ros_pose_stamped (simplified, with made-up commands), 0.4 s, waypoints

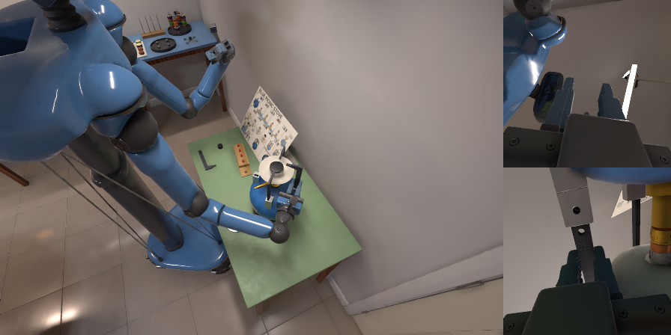R 536 -324 244, 72 69 -4, -69 72 0, 19. L 385 70 639, -43 -79 44, 86 -22 45, 33. Base. Camera 196 -726 1046, 21 56 -80, 91 -40 -4
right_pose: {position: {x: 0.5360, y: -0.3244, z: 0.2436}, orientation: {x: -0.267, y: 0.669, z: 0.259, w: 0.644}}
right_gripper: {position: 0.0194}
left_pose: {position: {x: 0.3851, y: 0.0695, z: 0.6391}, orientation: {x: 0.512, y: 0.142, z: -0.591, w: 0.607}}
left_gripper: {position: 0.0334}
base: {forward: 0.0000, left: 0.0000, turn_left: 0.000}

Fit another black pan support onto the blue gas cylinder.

right_pose: {position: {x: 0.5355, y: -0.3242, z: 0.2243}, orientation: {x: -0.267, y: 0.668, z: 0.259, w: 0.644}}
right_gripper: {position: 0.0104}
left_pose: {position: {x: 0.3801, y: 0.0644, z: 0.6015}, orientation: {x: 0.464, y: 0.206, z: -0.582, w: 0.635}}
